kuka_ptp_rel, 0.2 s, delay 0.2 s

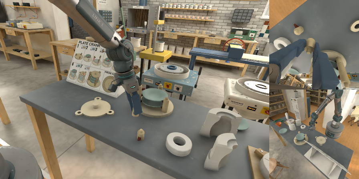R joints 26 19 114 -19 37 34, 473 -270 953, 9 -26 -96, 71 69 -12, 26. Torso joints 118. Base. Camera -14 -467 1316, 82 34 -46, 41 -91 6

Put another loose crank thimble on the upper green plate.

PTP_REL {A1 1.30, A2 2.10, A3 -4.71, A4 4.41, A5 3.26, A6 -12.21}
GRIP(0.0)
